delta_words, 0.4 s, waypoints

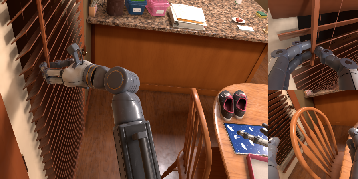R 519 617 550, -47 29 83, 88 22 42, 126, tips 0 -75 146, 12 74 147, -12 74 147. L -190 406 538, -83 27 48, 50 0 86, 3, tips 0 10 144, 12 -10 147, -12 -10 146. Camera 1705, 8 65 76, 99 -12 0

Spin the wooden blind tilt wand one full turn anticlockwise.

R right 0 tipaway 0 L right 1 up 1 away 2 ccw 22 close 3t500481490i500518491m500515493
